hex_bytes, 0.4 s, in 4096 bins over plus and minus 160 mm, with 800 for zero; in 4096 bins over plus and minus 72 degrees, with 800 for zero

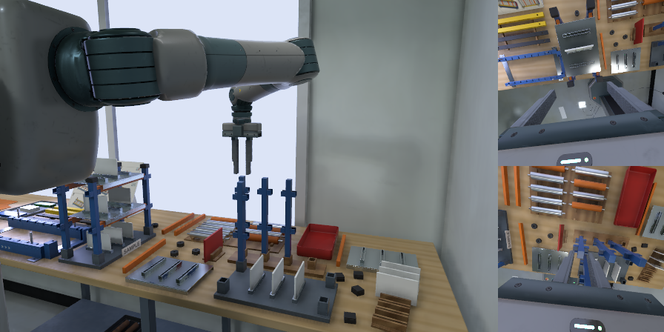R -25 210 1154, 0 100 0, 94 0 -35, 33. L -595 32 1161, 0 100 0, 94 0 -35, 128. Base. Camera 1342, 0 17 99, 100 0 0

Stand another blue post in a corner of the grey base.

80180E969800800800BD58047FE802800800800000800800800
